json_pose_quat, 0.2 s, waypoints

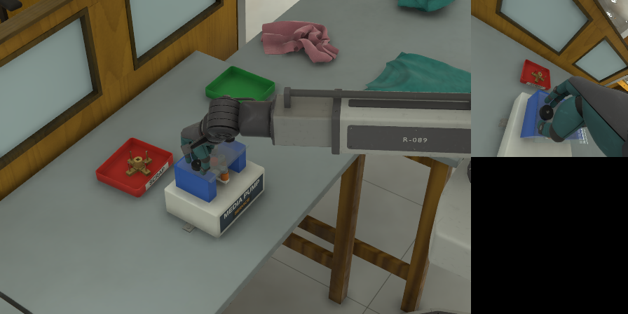R 673 221 176, -2 -1 -100, 92 -39 -1, 37, tips 15 22 122, 24 74 123, 6 74 123, -9 31 78, -18 32 70. Base. Camera -128 1194 1337, 43 -60 -67, -82 -57 -2
{"arm": {"position": [0.673, 0.221, 0.176], "rotation": [0.001, -0.832, -0.554, 0.010], "gripper": 0.037, "thumb": [0.015, 0.022, 0.122], "index": [0.024, 0.074, 0.123], "middle": [0.006, 0.074, 0.123], "ring": [-0.009, 0.031, 0.078], "little": [-0.018, 0.032, 0.070]}, "base": [0.000, 0.000, 0.000]}

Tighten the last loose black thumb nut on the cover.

{"arm": {"position": [0.673, 0.220, 0.177], "rotation": [0.000, -0.677, -0.736, 0.004], "little": [-0.018, 0.033, 0.071]}}
